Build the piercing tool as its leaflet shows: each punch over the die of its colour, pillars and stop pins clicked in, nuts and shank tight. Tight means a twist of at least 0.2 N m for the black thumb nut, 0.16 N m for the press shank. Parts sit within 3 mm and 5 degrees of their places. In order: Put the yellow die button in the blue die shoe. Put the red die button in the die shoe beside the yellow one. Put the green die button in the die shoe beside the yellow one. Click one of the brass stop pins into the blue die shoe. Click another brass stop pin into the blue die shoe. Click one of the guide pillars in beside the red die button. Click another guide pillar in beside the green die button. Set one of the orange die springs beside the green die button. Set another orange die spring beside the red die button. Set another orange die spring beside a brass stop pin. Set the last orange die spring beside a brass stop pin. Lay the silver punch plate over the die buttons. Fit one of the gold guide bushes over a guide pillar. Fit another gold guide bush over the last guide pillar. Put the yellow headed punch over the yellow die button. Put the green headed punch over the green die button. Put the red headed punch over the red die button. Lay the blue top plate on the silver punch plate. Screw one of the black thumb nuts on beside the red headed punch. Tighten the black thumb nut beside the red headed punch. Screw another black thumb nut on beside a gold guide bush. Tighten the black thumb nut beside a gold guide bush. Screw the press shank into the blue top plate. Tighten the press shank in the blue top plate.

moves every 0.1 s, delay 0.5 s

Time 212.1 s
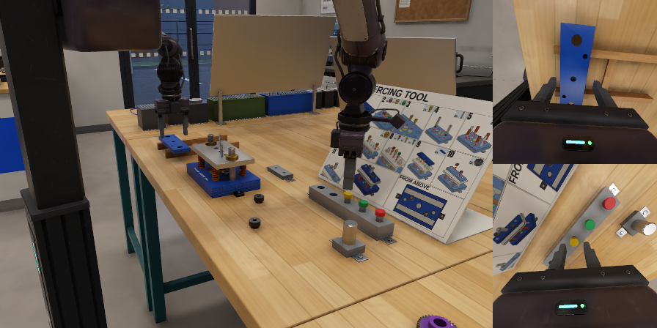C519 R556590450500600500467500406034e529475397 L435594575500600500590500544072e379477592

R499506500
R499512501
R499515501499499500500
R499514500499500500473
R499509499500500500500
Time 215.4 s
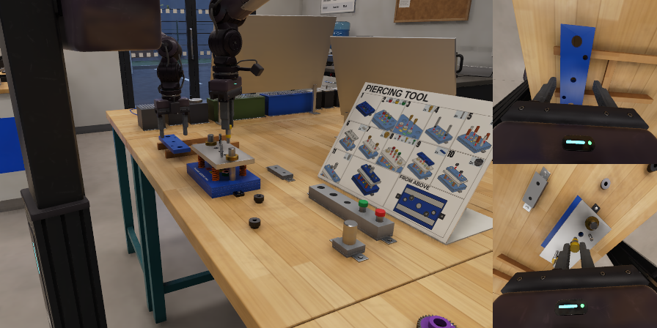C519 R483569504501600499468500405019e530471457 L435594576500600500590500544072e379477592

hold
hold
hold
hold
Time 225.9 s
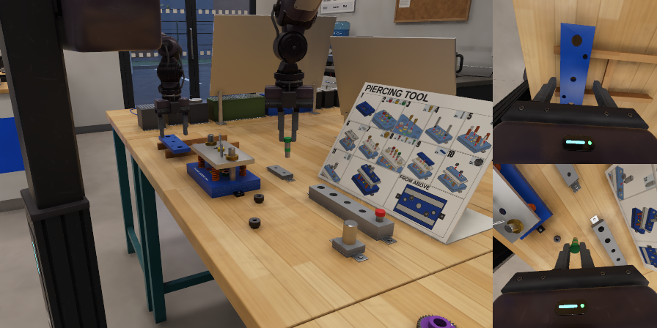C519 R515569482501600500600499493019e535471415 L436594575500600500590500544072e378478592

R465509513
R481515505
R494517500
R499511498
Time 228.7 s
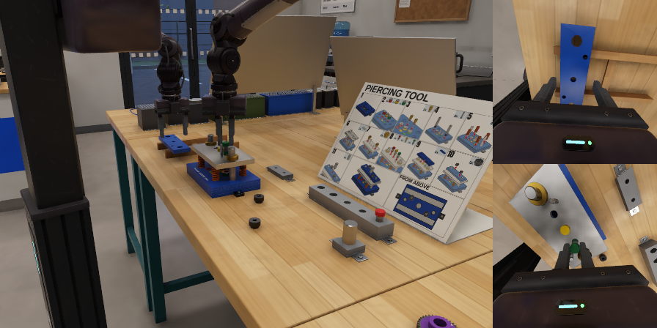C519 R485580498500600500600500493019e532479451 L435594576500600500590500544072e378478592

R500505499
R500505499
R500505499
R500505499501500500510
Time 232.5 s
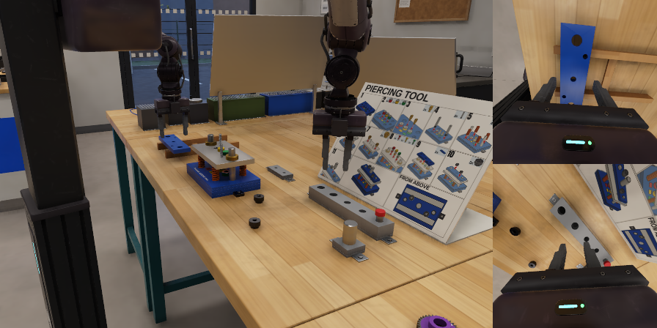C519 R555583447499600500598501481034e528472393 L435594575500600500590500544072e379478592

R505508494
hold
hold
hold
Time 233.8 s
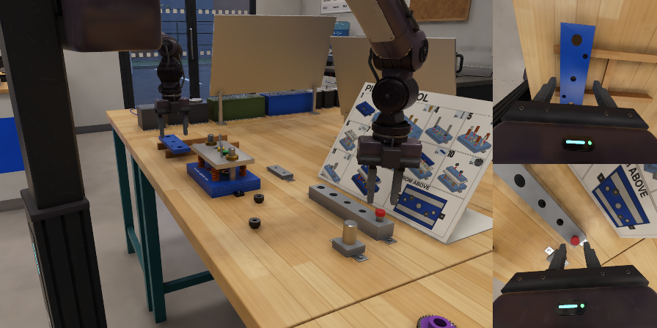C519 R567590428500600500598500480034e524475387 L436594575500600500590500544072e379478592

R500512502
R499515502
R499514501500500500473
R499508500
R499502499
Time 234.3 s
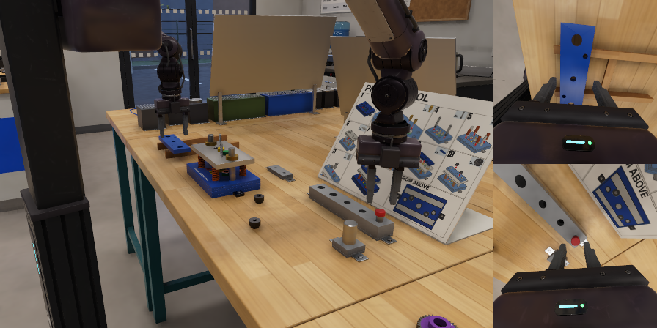C519 R567591428500600500598500480034e524475387 L435594575500600500590500544072e379478592

hold
hold
hold
R498497499
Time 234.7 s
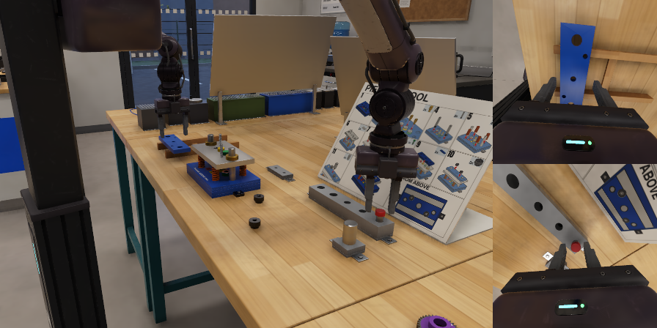C519 R567596429500600500598500480034e526477390 L436594575500600500590500544072e379478592

R498488500
R498478500
R498472500
R495471503
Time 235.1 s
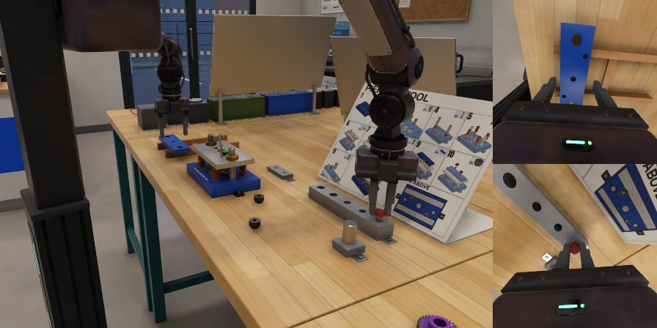C519 R567597429500600500598500480019e526478390 L435594575500600500590500544072e379478592

R485476513
R474482524499499500500
R463485536
R454487544500498500500
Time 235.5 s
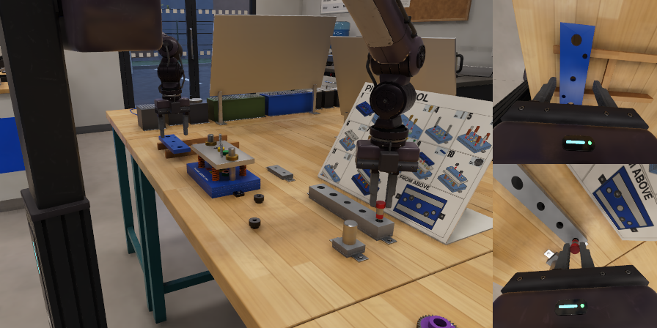C519 R567589429500600500598500480019e523475386 L436594575500600500590500544072e379478592

R450489546500497500500e512497517
R449490545e516496525
R450490545500498500500e518497532
R451491546500497501500
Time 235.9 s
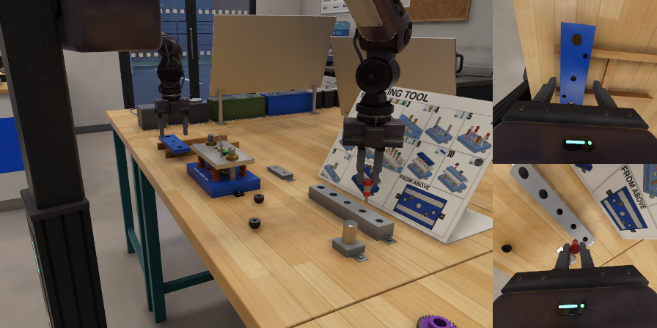C519 R557580439501600499598499480019e522473384 L436594575500600500590500544072e379478592

R451491546500497501500
R450492545500497501500
R450492545501497500500
R450492546501497500500e508502564
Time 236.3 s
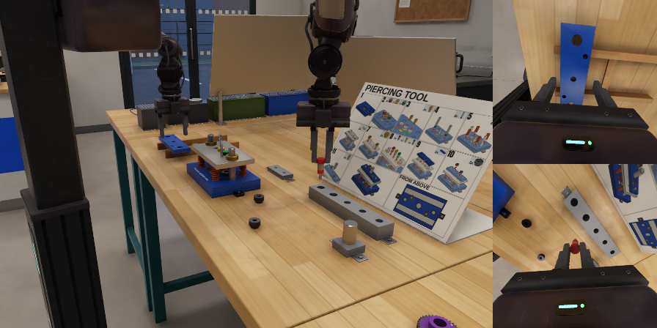C519 R535576459501600499599499484019e528472394 L435594575500600500590500544072e379478592

R450492546e503500568
R450493545500498500500e496493573
R450494545500498500500e488495572
R452495544e481494569
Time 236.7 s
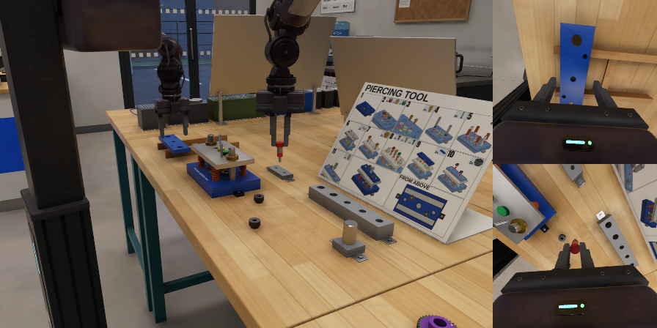C519 R514572479501600499599499489019e535474416 L436594575500600500590500544072e379478592

R457499538501499501500e477494558
R466503530e479499544
R480509517
R492514505
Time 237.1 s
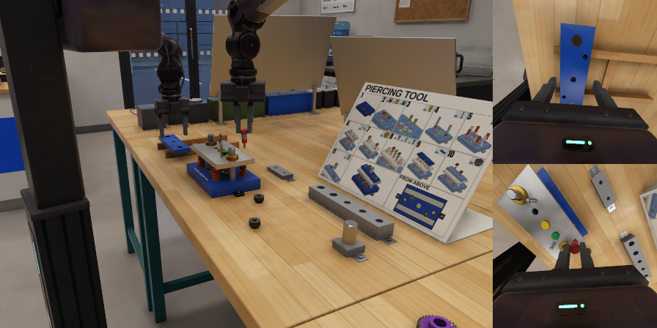C519 R489569503501600499600499492019e534472448 L435594576500600500590500544072e379478592

R499510500500500500500
hold
hold
hold
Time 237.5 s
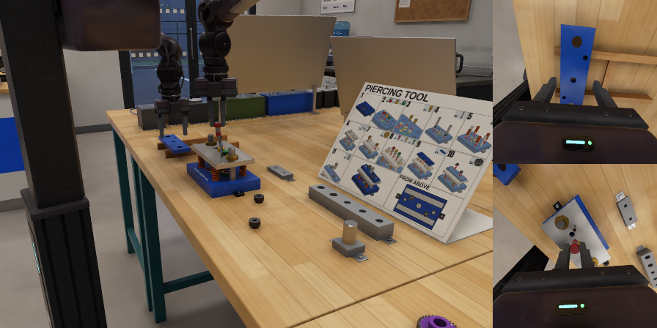C519 R477572515500600500600500493019e525472467 L435594576500600500590500544072e379478592

hold
R500499498
hold
hold
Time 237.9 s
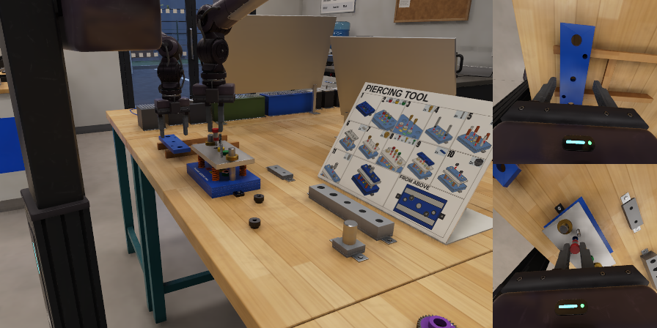C519 R477574515500600499600500493019e524474468 L435594575500600500590500544072e379478592

hold
hold
R500499498
R500499497
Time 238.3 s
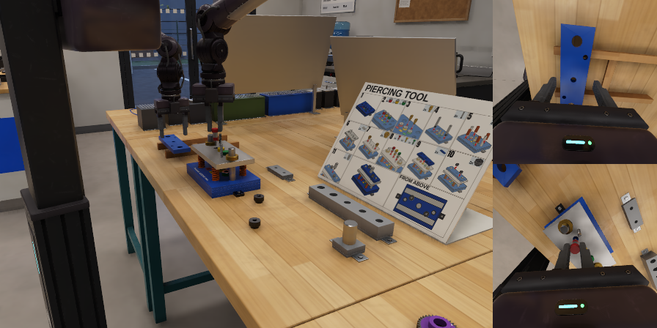C519 R477574514500600499600500493019e524474468 L435594576500600500590500544072e379478592

hold
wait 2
R500500498
R501501499501500502500
R501503499
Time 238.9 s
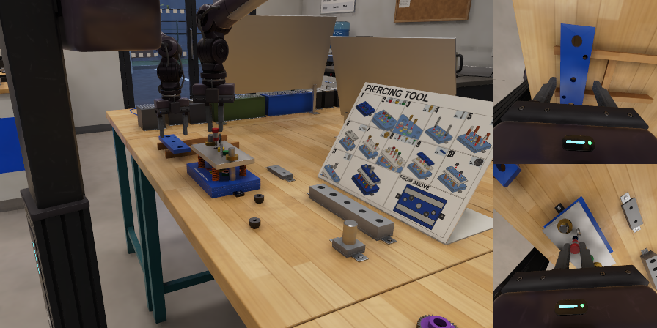C519 R477574514500600499600500493019e525474468 L435594576500600500590500544072e379478592

R500504498501500501500
R500505498
R499505499
R499505499
R500505498
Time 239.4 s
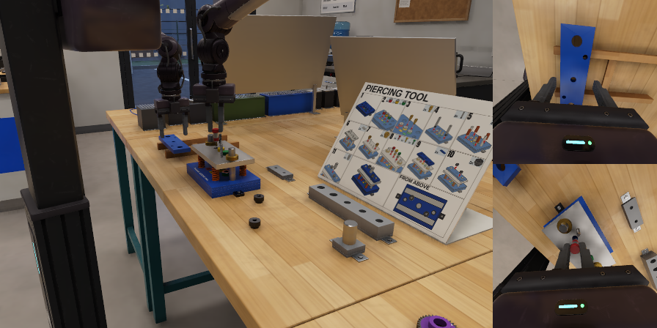C519 R477575514499600500600501493019e525474467 L435594576500600500590500544072e379478592

R500505498
R500505499
R500505499
R500505498
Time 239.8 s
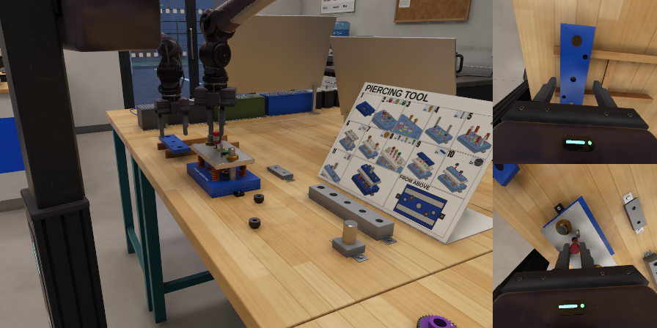C519 R477577514498600500600502493019e525476467 L435594575500600500590500544072e379478592

R500505498
R500505498
R500505498
R500505498
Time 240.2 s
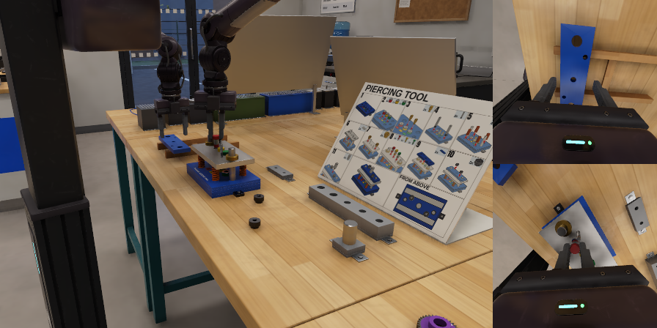C519 R477580514498600501600502493019e525477467 L435594576500600500590500544072e379478592

R500505498
R500505498
R500505498
R500505498500500500510
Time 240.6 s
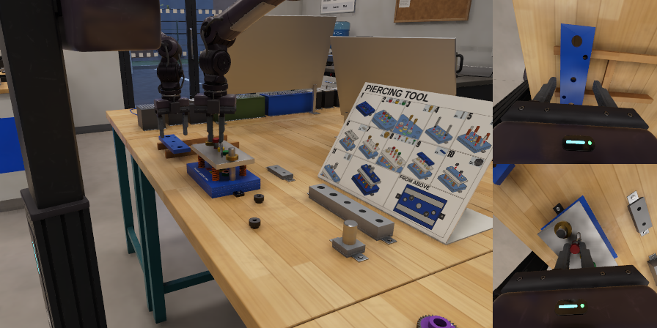C519 R477582514498600501600502493019e525479467 L435594576500600500590500544072e379478592

R500504498
hold
hold
R500500499
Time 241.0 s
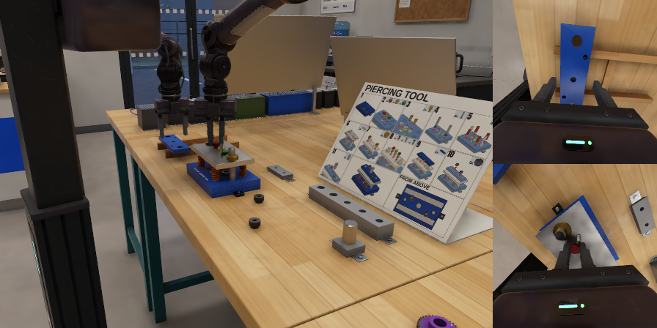C519 R477585514498600501600502493019e524480467 L435594576500600500590500544072e379478592

R500499500
hold
hold
hold
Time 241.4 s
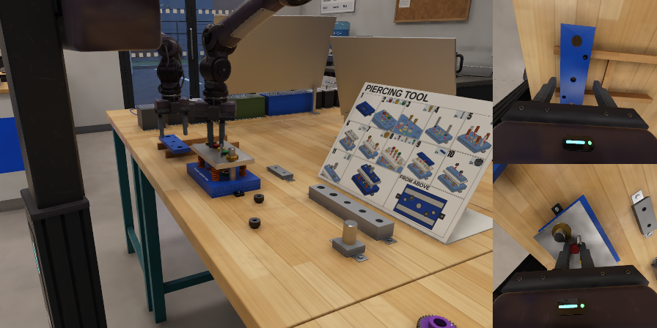C519 R477586514498600500600502493029e524481467 L435594576500600500590500544072e379478592

L498506497
L497513496
L498516497501500500500
L499515499501500500470e505510500
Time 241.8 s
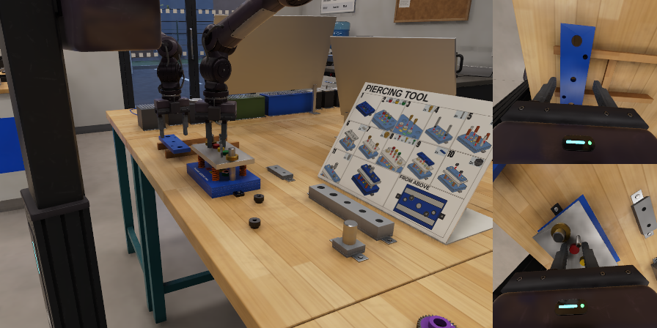C519 R477586514498600500600502493029e524481468 L435594576500600500590500544072e379478592

L499509499
hold
hold
hold
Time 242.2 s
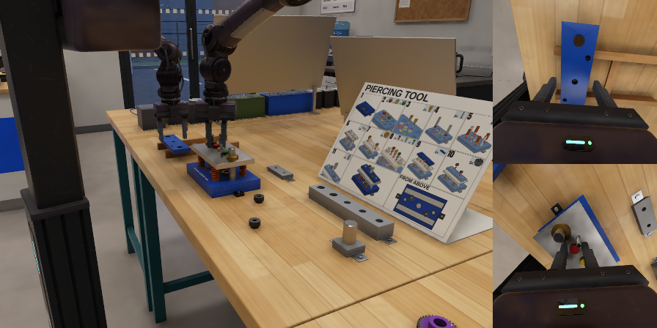C519 R477586514498600501600502493029e524481468 L435599575500600500590500544072e381480592

L500499498
R500497498 L500497498
R500489498500500499500 L500489498
R501479497500500498512 L502477495
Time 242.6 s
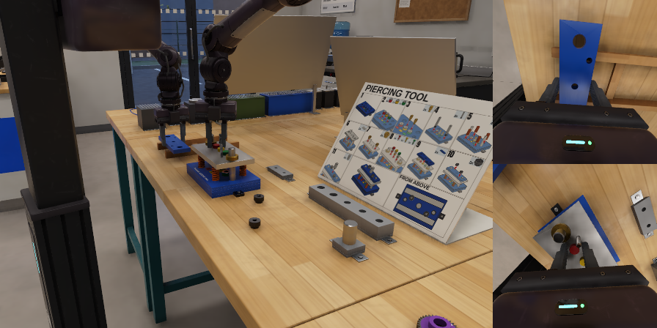C519 R477586514498600501600502493029e524481468 L435601575500600500590500544058e381482592

R502471490 L510462485
R505468480 L517451473
R511477464 L526454461
R517489449 L533464453e543495507
R520500442 L536472448e556498505
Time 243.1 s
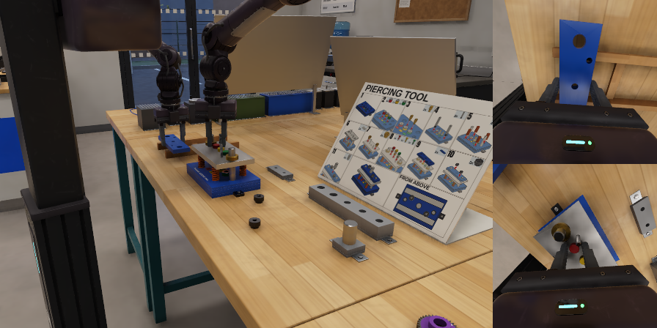C519 R478583514499600500600501493029e525478467 L434599575500600500590500544058e379481592

R521508440 L536475448e561498500
R519512440 L534478447e565499493
R517513440 L534479447499500499500
R517515441e496511424 L534481446e573481476
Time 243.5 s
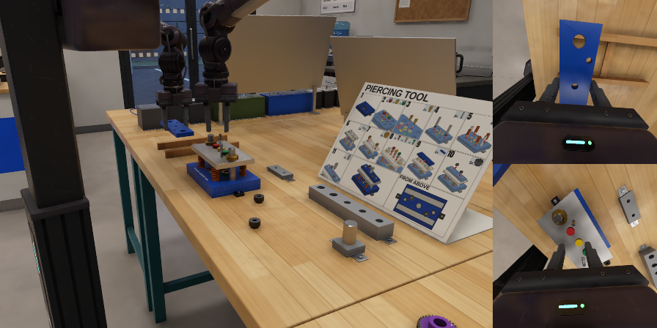C519 R481572503500600501600500493041e531472454 L442582562500600500590500544058e389478594

R518518440 L534483446e573474469
R518520442e477508421 L534485448e564480463
R517521446e466510423 L533488449e554487461
R515528451e462513434 L527496459e540497464
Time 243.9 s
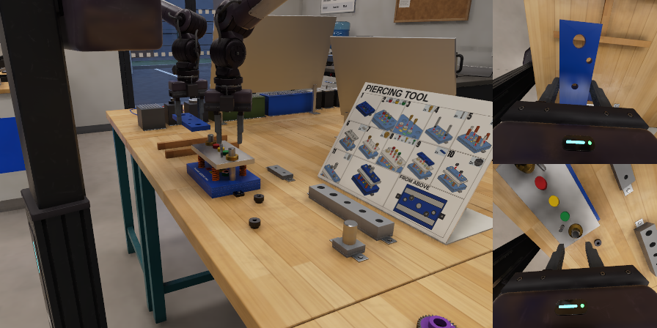C519 R490575478500600501600500493041e536472427 L458573540500600501590500544058e417478591

R513532458e467509453 L519504470e528506472
R508529474499499499500e483508478 L509511485e516511484
R503523489e497508498 L503515497e507511492
R500513499 L499510502e502505497
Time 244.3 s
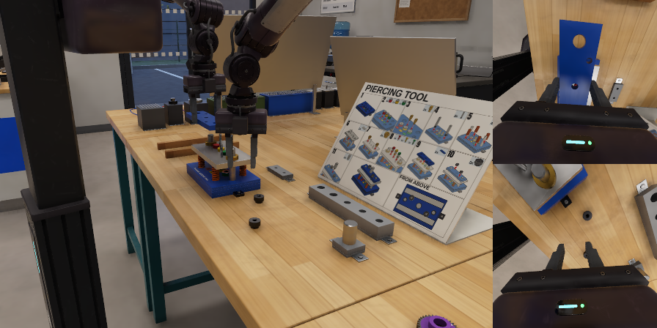C519 R498584452499600501600501493041e526477391 L474568517500600500590500544058e446470574

R499504501
hold
hold
hold
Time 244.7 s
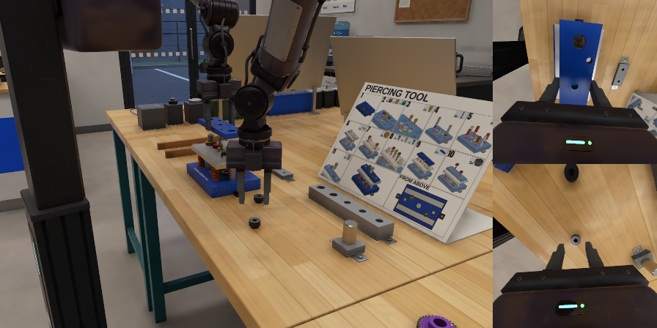C519 R503597437500600500600500493041e517481379 L481572505500600501590500544058e454474566

hold
hold
hold
hold
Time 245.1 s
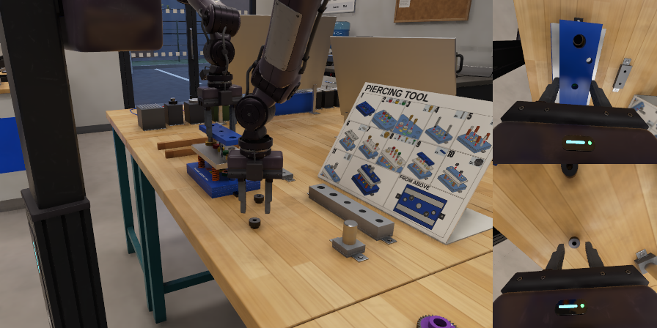C519 R503599437500600500600500493041e518481379 L481574505500600500590500544058e454474566

hold
R498499500 L498496500
R497499501
L498496501
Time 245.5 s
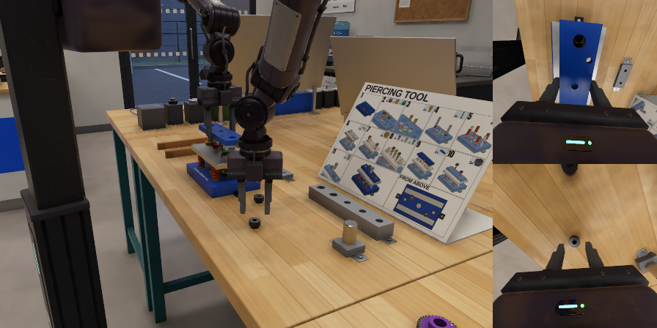C519 R503599437500600500600500493041e518481379 L481574505500600500590500544058e454474566

hold
hold
hold
L498497500
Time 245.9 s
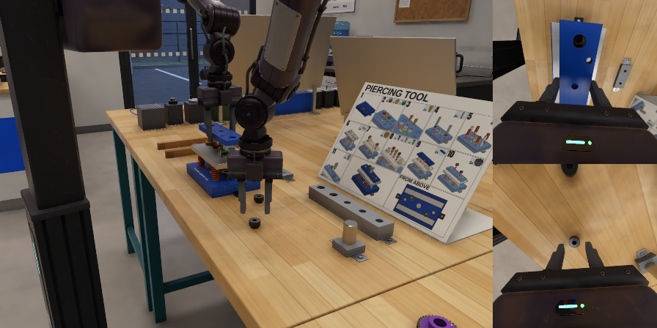C519 R503599437500600500600500493041e518481380 L481574505500600500590500544058e454474566

L497499501501500500500
L496500502
L497501501501501500500
L498502501
L498502500
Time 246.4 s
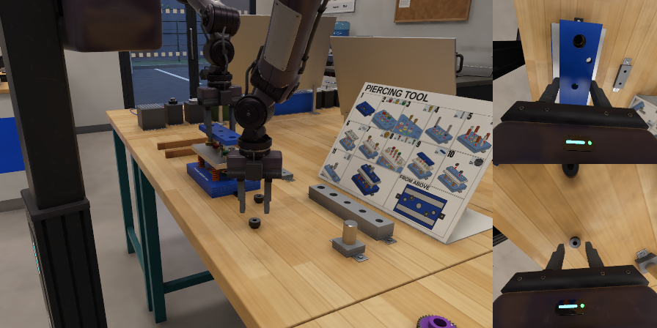C519 R503599437500600500600500493041e518481380 L481574506500600500590500544058e454474566

L498501500
L498501500
L498501500
L498502500
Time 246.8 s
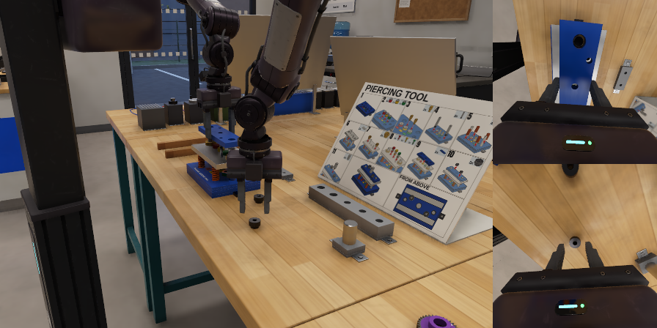C519 R503599437500600500600500493041e518481380 L481576506500600501590499543058e454475566

L499502500
L498501500
L498501500
L498502500
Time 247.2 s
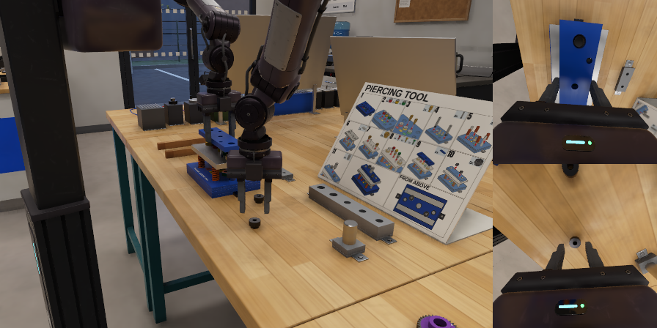C519 R503599437500600500600500493041e518481380 L481579506500600501590500543058e454477565

L498502500
L499503500500500499510
L499501500500500500508
L498499500
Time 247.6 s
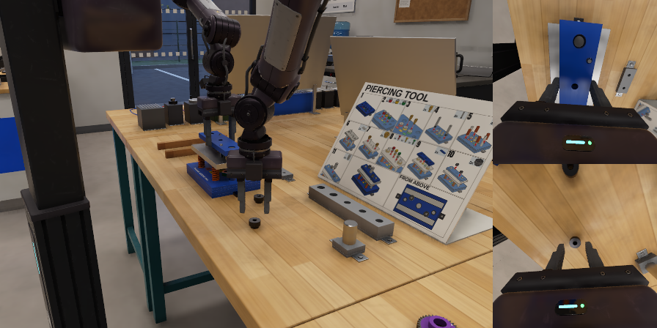C519 R503599437500600500600500493041e518481380 L481581506500600501590499543058e454478565

hold
hold
hold
hold
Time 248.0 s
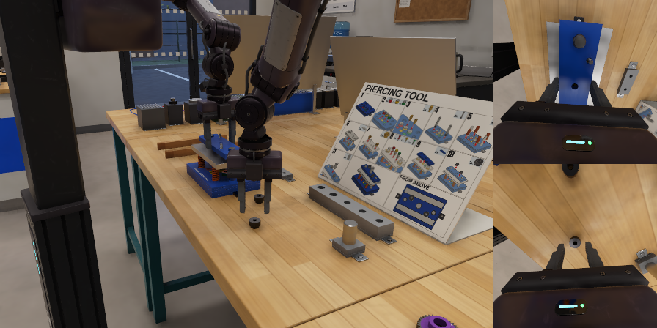C519 R503599437500600500600500493041e518481380 L481583506500600501590499543058e454479565

hold
R499506499 L499500501
R499513498
R499515499
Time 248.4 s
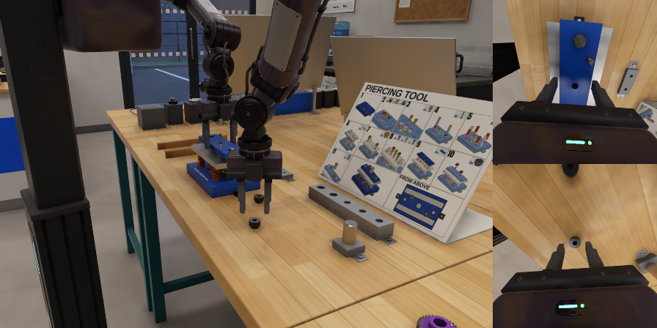C519 R503599437500600500600500493041e518481380 L481583506500600501590500543066e454479565

R499513500500500500470
R498508500
hold
hold
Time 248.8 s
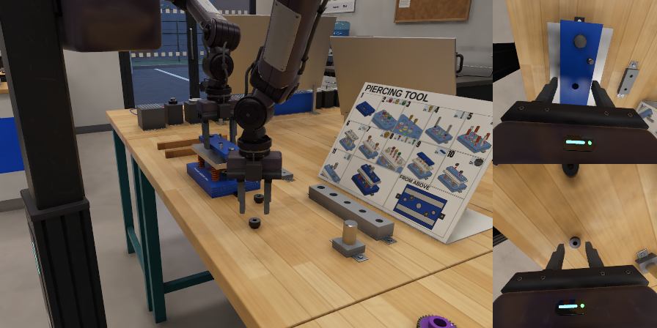C519 R503601437500600500600500493041e519483381 L481583506500600501590500543066e454479565

hold
hold
R499497501 L499497500
R499490501 L499488500
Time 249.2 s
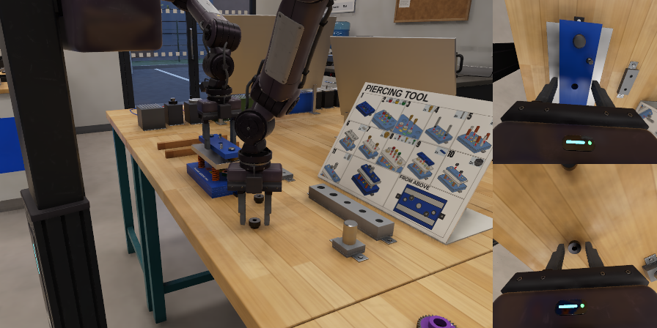C519 R503606436500600500600500493034e520484383 L481583506500600501590500543066e454479565

R498481502500499499500 L498478501
R496470509500494499500 L496476505500501500500
R493463519500489500500 L492479511500504500494
R490464531499485500500 L487483524500512500500
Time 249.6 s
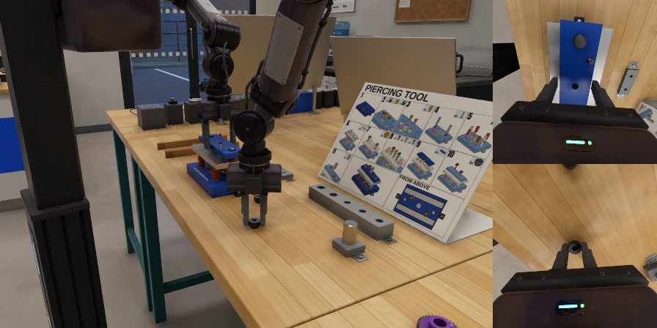C519 R503606436500600500600500493025e520484383 L481583506500600501590500543066e454479565

R487467541499481500500e527502539 L482487535500519500500
R486472547499478500500e531504552 L480491541500524500500
R485476548500477500500e527503558 L479493541500528500500
R485479546500476500500e522500560 L479494539500530500500
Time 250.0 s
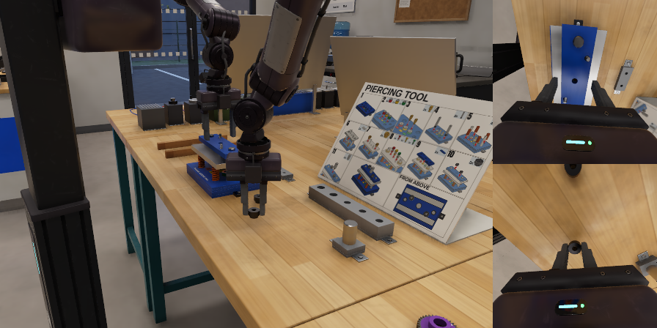C519 R502596439501600500600499499025e519481381 L480574507500600501591499542066e452473568

R485481545500476500500 L480494536500531500500
R484482546500476500500e511492566 L480494535500531500500e463484517
R484483547500477500500e506482568 L481495536500531500500
R485484549500477500500e500475566 L481495538500531500500e456495515
